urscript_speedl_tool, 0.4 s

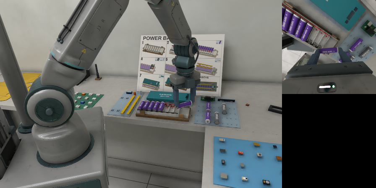R 143 432 752, -1 100 0, 93 0 37, 64. Base. Camera 501, -4 46 89, 100 8 0

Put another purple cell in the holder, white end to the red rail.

speedl(in_tool([0.105, -0.101, 0.006, -0.01, -0.01, -1.69]), a=5)
rq_move(128)
set_base([0.000, 0.000, 0.000])
